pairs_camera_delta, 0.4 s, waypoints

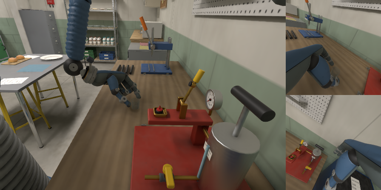R 16 -84 91, -2 88 48, 100 2 1, 154, tips 26 -17 196, 37 167 199, 7 168 200, -22 168 194. L -54 17 768, 63 78 1, -50 41 -77, 40, tips 26 -29 198, 27 -121 200, 10 -70 119, -19 -65 106. Camera 437, 2 -88 -48

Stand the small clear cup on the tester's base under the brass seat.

R: position x=-1 y=+0 z=+0 | L: position x=+10 y=+13 z=+1 rotation rx=+0.0 ry=+0.1 rz=-0.2 grip=-1 thumb thumb_x=+0 thumb_y=+0 thumb_z=+0 index index_x=+0 index_y=+1 index_z=+0 middle middle_x=+0 middle_y=-1 middle_z=+0 ring ring_x=+0 ring_y=+0 ring_z=+0
